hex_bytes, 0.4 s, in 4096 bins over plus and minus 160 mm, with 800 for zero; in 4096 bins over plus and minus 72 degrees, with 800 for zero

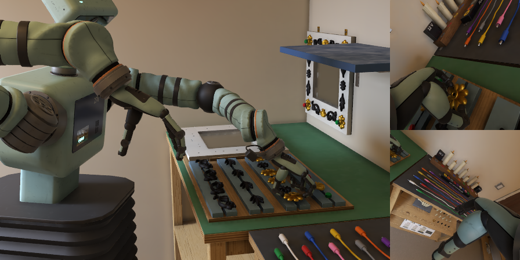R -80 233 786, 0 100 0, 98 0 -21, 81, tips 13 -10 103, 18 89 104, 3 90 105. L 227 467 1138, -1 100 0, -97 -1 24, 28, tips 13 -12 91, 13 -67 92, 5 -37 55. Base. Camera 495, -1 24 97, 100 3 0

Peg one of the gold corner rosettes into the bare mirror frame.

8008008008008008000008008008008008008008008008007F4807790800800800D598008008008008008008007F97ED800800800
